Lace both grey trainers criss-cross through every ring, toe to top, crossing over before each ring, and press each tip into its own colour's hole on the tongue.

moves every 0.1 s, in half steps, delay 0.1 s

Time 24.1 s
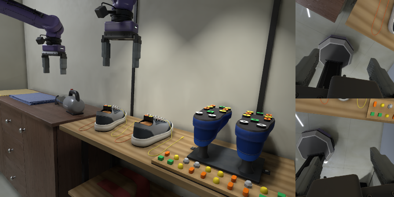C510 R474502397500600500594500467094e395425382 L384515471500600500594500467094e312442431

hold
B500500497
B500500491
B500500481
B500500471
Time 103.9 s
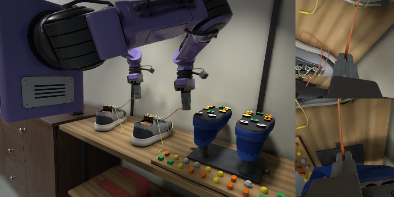C510 R540547439513599490558500581004e529469364 L485546491516599495527500596003e408453465

R486650512e498568551 L481652507499500492500
R484660513497500494500e494578554 L479658507499500494500
R483638511e491570548 L480638503
R487608508e491556536 L484608502
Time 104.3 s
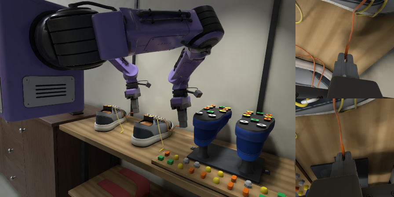C510 R538570441516598487558501581004e528479372 L482570492519598494527501596003e411464470

R491574506e494540523 L488572502
R492548503e496530515 L492546501
R496526501e499516504 L494526501
R498512500500500500512 L496512501500500500512
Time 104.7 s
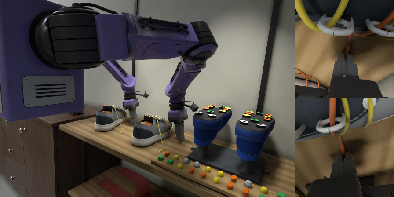C510 R537580442517598488558500581004e527485375 L481580492520598494527500596003e412470471

hold
L500500500
R498500500
R498500500 L500500500
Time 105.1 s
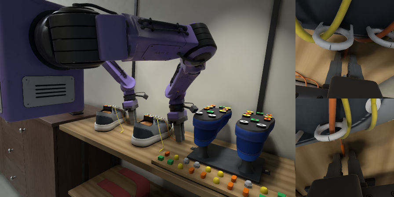C510 R537581442517598487558500581016e527485376 L481580492520598494527500596015e412470471

R491502506505500505500 L490502504503500506500
R484502513508500511500 L481504505504500512500
R475504520513500516500 L467504509507500519500
R467504523515500520500 L461504510508500525500
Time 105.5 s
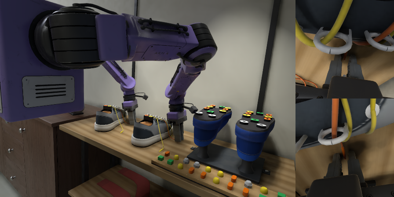C510 R534581443512599491558500581016e527486375 L478581493515599496527500596015e413470470

R465504524516500522500 L457502513508500527500
R467504523516500522500 L461502512508500525500
R476502518 L471502509505500517500
hold
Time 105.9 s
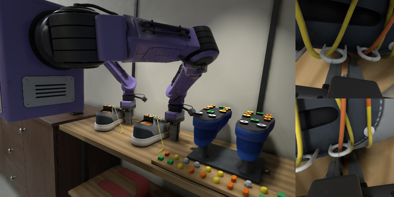C510 R529582447501600499558500581016e528488373 L472581495502600500527500596015e416469467

R494500503503500504500
L498500500500500502500
hold
hold
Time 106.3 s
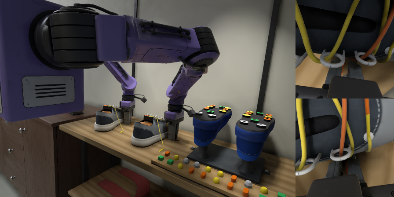C510 R529582447500600500558500581016e529488373 L472581495500600500527500596015e417469467

R500500500
hold
hold
hold
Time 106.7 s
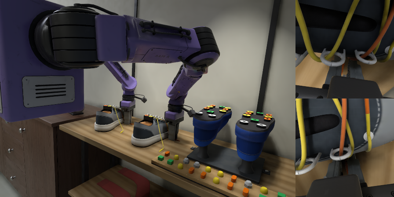C510 R529582447500600500558500581016e529488373 L472581495500600500527500596015e417469467

hold
L500500500
hold
hold
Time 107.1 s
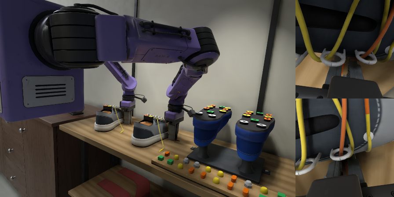C510 R529582447500600500558500581016e529488373 L472581495500600500527500596015e417469467

hold
hold
hold
hold
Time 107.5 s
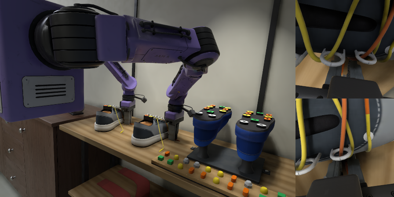C510 R529582447500600500558500581016e529488373 L472581495500600500527500596015e417469467

hold
hold
hold
hold
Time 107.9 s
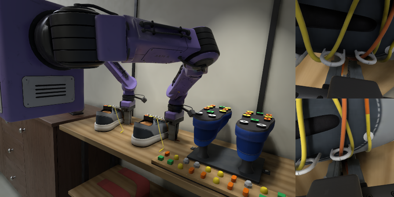C510 R529582447500600500558500581016e529488373 L472581495500600500527500596015e417469467

hold
hold
hold
hold
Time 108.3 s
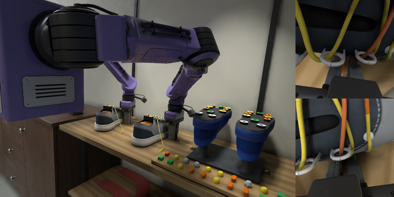C510 R529582447500600500558500581016e529488373 L472581495500600500527500596015e417469467

R500500500500502500500 L500502500
hold
hold
R500500500500502500484 L500502500500498500485
hold
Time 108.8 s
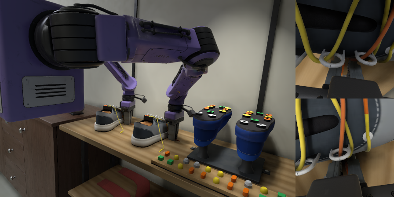C510 R529582447500600500559500581004e529488373 L472582495500600500527500596004e417470467

hold
L500500500500500500500
R500498500 L500498500500502500500
R500484500500506500500 L500484500500506500500
R500464500500514500500 L500464500500514500500e485476504
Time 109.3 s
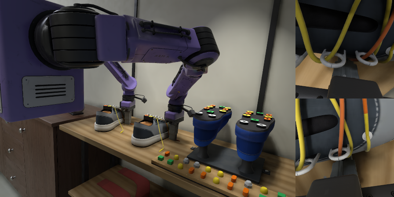C510 R529582447500600500559500580004e529488373 L472582495500600500527500596004e417469467

R498438500500530500500e504466485 L498438500500532500500e475460506
R496416503502550502500 L494416503500552502500e465450508
R489400510505582503500 L487400506503584506500e457442509
R484394517509612507500 L480394511507612509500e449440510
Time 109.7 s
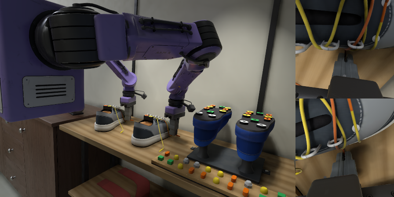C510 R529572448499600501573500569004e529481370 L471572495500600500544500590004e412462468

R477398522513632506500 L474398512510632511500e441442511
R475410522515640506500 L470410515514640510500e435448514
R475430522516644501500 L470430513515644508500e432456519
R477450520516644499500 L470450513517644505500e427468524
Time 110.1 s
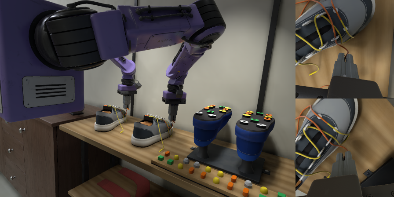C510 R525557451500600508600500506004e527469368 L467557497498600508592499540004e402453470

R476472518517644495500 L471472511518644501500e420480531
R476488518517644491500 L473488508520644497500e411494538
R476496514516644485500 L475496506519646491500e398508546
R476500514513644482500 L474500502518646487500e385526553
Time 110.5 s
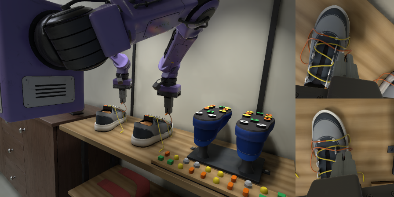C510 R522552454512598513575500434004e519457374 L463552499507598517593500463004e389451475

R478500512509644478500 L476502502516644483500e375548556
R477502510507636479500 L476504502513636482500e375566552
R483506507503610483500 L482508503508608487500e403568542
R491514506502578489500 L490514502505578491500
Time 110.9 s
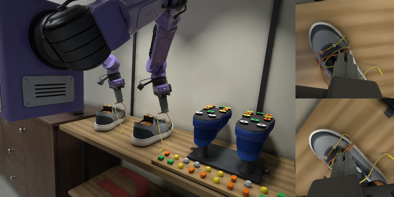C510 R518552455529596502508499400004e502450388 L459552499527596511541499409004e370460483

R496520501501548496500 L496520501503546495500
R502526500502526498500 L502524498502526498500
R502520498 L502520498
R500512500500506500500 L500512500500506500500
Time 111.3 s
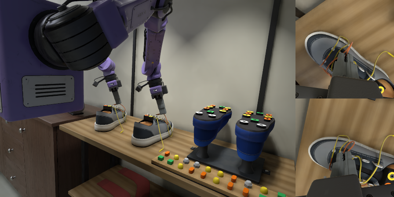C510 R517555456532595494480501402004e498453393 L458555499532595505514500401004e367465486

hold
hold
hold
hold
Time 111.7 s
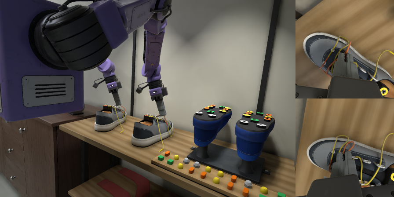C510 R517556456532595493478500402004e498453393 L458556499532595504512500401004e367465486

hold
hold
R496502501 L494502499500500502500
R492504501500500502500 L489502498
R488504502501500504500 L485504496501500504500
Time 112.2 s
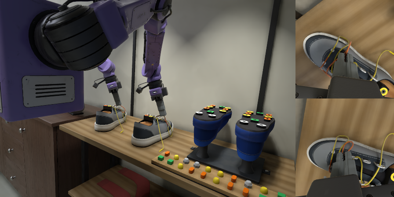C510 R517556456532595493479500402004e498453393 L458556499532595504513500401004e367465486

R484504502 L481504495
R482504503 L479504497499500504500
R480506503501502504500 L479506497499502504500
R480508503504506510500 L481508497498506511500
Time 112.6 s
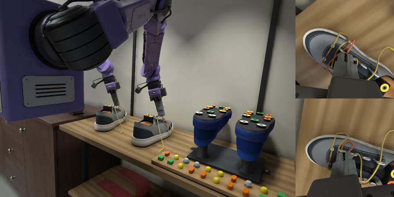C510 R515557456530595493478500402004e497454394 L455557499530595504513500401004e365465486

R482510501505514517500 L485510494499514518500
R486512498508526527500 L489510494498526529500
R487512496511536533500 L491510491499538535500
R491510495514546534500 L493510491502546536500
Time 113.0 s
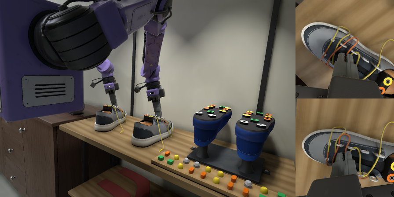C510 R512559456521598494470500405004e501455392 L452559498521598501504500400004e369465486

R491508495515550530500e540510473 L493508491503550532500e548508498
R493504497511540520500 L493506493504538524500e534508499
R496502499506524511510 L495502497502522512510
R498500500503510504509 L498500500501510504509
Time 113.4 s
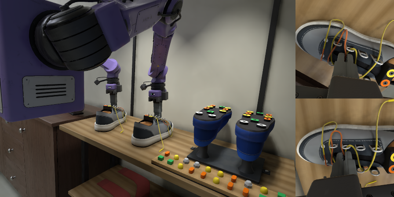C510 R511560456504600498448501415004e506456389 L451560497504600499480500402004e376466485

R498500500500502502500
hold
R500498500 L500498500
R502486500500502502500 L502486500500502502500
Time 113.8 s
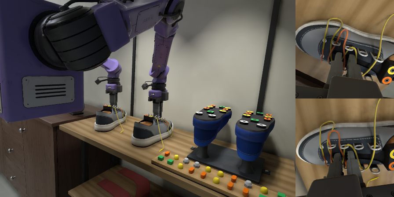C510 R510560456503600498446500416013e507456388 L451560497503600499477500403013e376466486

R502474500503506504500 L502474500501506504500
R502466502503508504500 L502466502501508506500
R498466502503508504500 L498468500503508506500
R484476513503506504500 L480478501
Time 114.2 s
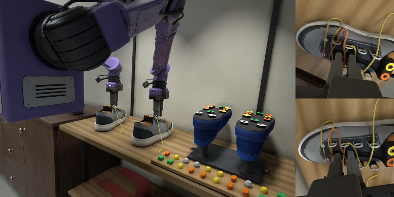C510 R511557456501600499444500417013e507454387 L451556497501600499474500403013e376464485

R468488525 L458490503
R455498533 L444498505
R453502534 L442502505
R465502524e485508521 L458502503
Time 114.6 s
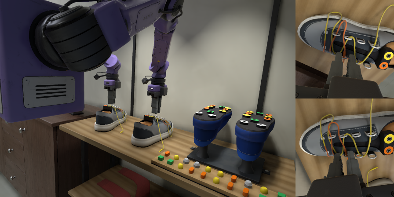C510 R506554460500600500442500419013e504454389 L446554497500600500473500404013e370463485

R482502513e494506511
Re500504502
R500500500
hold
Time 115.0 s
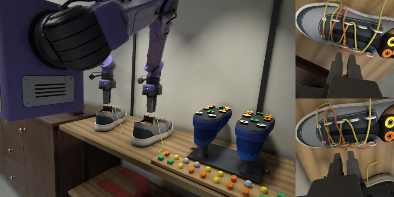C510 R503555462500600500442500419013e503455391 L442555498500600500473500404013e367462485

hold
hold
R499508496 L501508504
R499518494 L501518508
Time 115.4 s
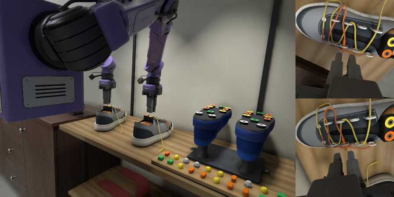C510 R502555462500600500442500419013e503455391 L441555498500600500473500404013e367463485

R499528494 L501528508
R497530496 L503530506e509522509
R500528498 L503528504
R500524498 L502522500
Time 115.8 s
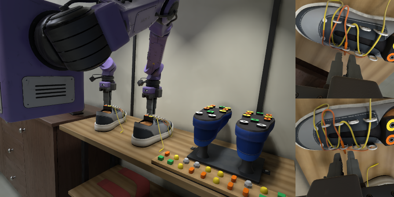C510 R502559461500600500442500419013e503456392 L442559499500600500473500404013e369465486

R502516498 L502514500
R502508498500500500487 L500508500500500500487
L500502500
L500500500
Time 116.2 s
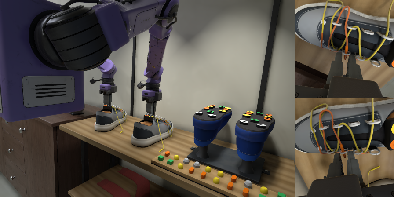C510 R503561461500600500442500419004e503457392 L442561499500600500473500404004e369466486

R500500500
R498500502 L498500500
R491498507 L490500504
R480498513 L477498506
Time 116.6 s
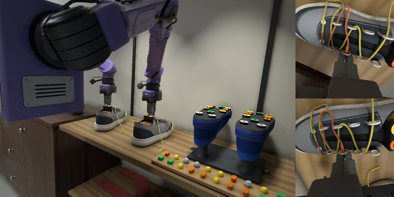C510 R502561461500600500442500419004e503458392 L442561499500600500473500404004e369466486

R465492524e482504515 L459492510
R451482534e478504518 L442480515500500502500
R434446545505500505500 L424446520501500508500
R423408551510500513500 L413408524504500515500
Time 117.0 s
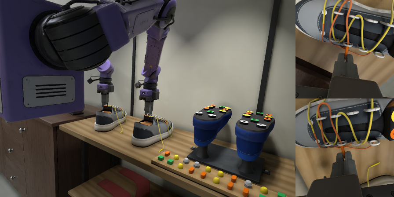C510 R497560465500600500442500419004e500458395 L436559501500600500473500404004e361465485

R419374551513500518500 L411376524505500521500e430450468
R424370546515500520500 L414370520506500525500e442450465
R448422530513500518500 L439422512506500523500
R472496517511500517500 L466494505505500519500
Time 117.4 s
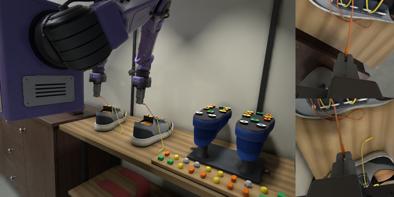C510 R485542473491599507442501419004e497452393 L422542504490599503473500404004e351458480

R496576503508500513500 L494574501502500516500
R512632496e529562520 L510630500502500512500e561538529
R517662491503500506500e529580528 L518660497e572558535
R517670489503500504500e523592531 L517668495503500504500e572570535
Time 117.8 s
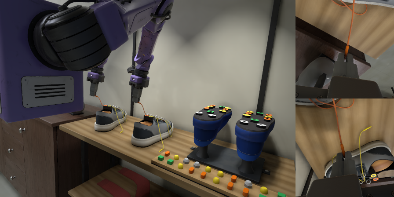C510 R484552473485598511442500419004e501460395 L420552505481598505473499404004e360461484

R512650488e515584528 L515650494e563568527
R510622488e509572521 L513622494
R509584493 L511586494
R507554493 L509554494
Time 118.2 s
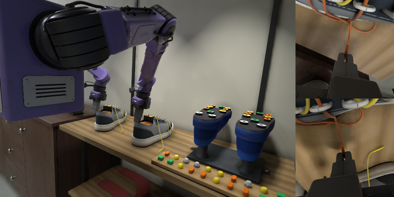C510 R486575472483598512442500419004e503472399 L422575504480598505473500404004e369471488

R504530497 L506530497
R500514498502500500512 L502514498500502500512
L500504500
hold
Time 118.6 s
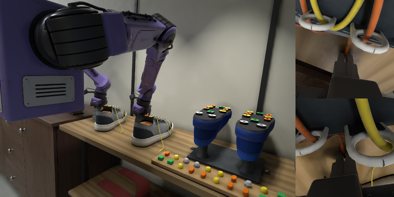C510 R486580471483598512442500419016e503474399 L423580503480598506473500404004e371473488

L500500500500500500500
hold
hold
hold
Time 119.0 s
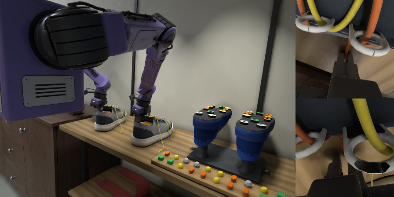C510 R486581471483598513442501419016e503474399 L423580503480598506472500404016e371473488

hold
R502500498 L502500500
R509502493495500495500 L510500496499500494500
R516502487493500491500 L519502495496500488500
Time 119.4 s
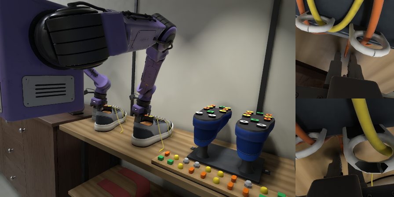C510 R486581471484598512442501419016e503474399 L424581503480598506472500404016e371473488

R525504482487500484500 L531504491495500481500
R533504477485500480500 L539504488492500475500
R535504476484500476500 L541504488492500473500
R533504477484500478500 L539502488492500475500
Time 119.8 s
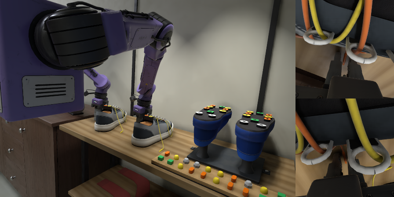C510 R491581468493600505442500419016e500473401 L429581502492600502472500404016e369475488

R524502482489500483500 L527502492495500481500
hold
hold
hold
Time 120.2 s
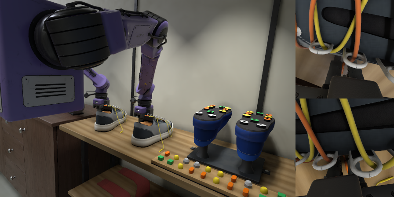C510 R494582466500600500442501419016e497471402 L432581501500600500472500404016e366476489

R500500500
L500500500
hold
R500502500500498500500 L500502500500498500500
hold
L500502500
R500500502500498500484 L500502500500498500484
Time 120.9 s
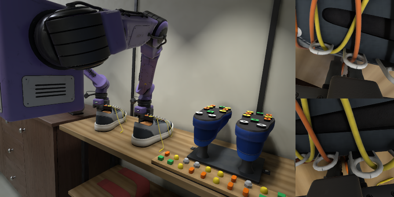C510 R494582466501600500443501418016e497472402 L432582501500600500473500404016e366476489

hold
hold
R500500500
R500490500500498500500 L500492500500496500500e492498499
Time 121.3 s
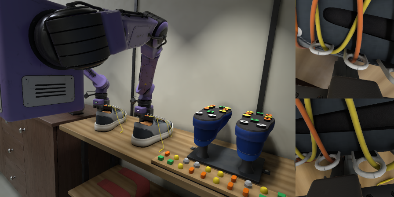C510 R494582466501600500443501418004e497472402 L432582501500600500474500403004e367476489

R500474500500492500500 L500474500500492500500e489492498
R500450500500478500500 L500450500500478500500e483476495
R502426498500462500500 L504426499500462500500e478458489
R509404493497434496500 L510404496499434496500e479444485
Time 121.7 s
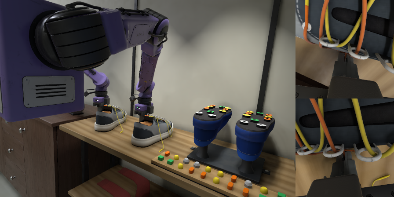C510 R494576466501600500451501413004e498468401 L433576501501600500483500401004e364473488

R516390487497402492500e531444455 L519388495501402492500e480430477
R522386482498378488500e538444445 L525384494502378488500e487420472
R525392480499362484500e545450438 L531392491504362487500e501414465
R527410480503358483500e551460435 L531410489508358487500e518412461
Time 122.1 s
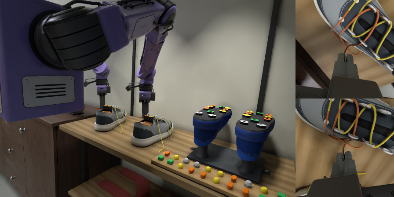C510 R497559464506600502507501400004e504459393 L436558500506600503540500408004e362461484

R527432480505356483500e556476432 L531432489510356486500e541410455
R525458482510356484500e564494431 L531456491514354488500e567412447
R524478482514356486500e573514426 L529478491517354491500e596416438
R524492482518356487500e580532418 L527492492519354495500e620426428
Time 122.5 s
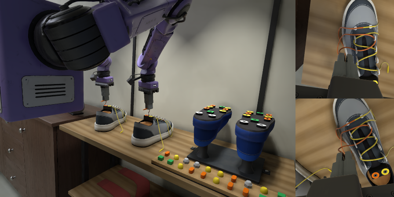C510 R501550461509599512576501435004e513457382 L441550499505599514593500464004e371448476

R521498480521356491500e585550412 L525498490522356499500e637442420
R521502480523356494500e583568410 L525500490525356502500e643462417
R519502481524358498500e575582413 L525500490523358506500e639486421
R516506483520376501500e558580430 L521504491519376507500e618506439
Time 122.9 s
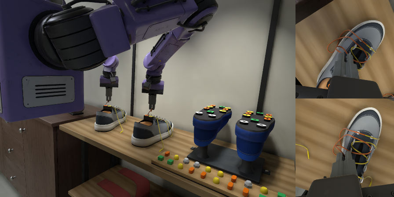C510 R504550458497596527600501508004e526466368 L444550497488596524591501541004e392440464

R511512490514408502500 L515512492513408506500e585518460
R505518495506440501500 L507520495507440503500
R500524500502464500500 L500524498502466502500
R498522500 L498522500500482500500
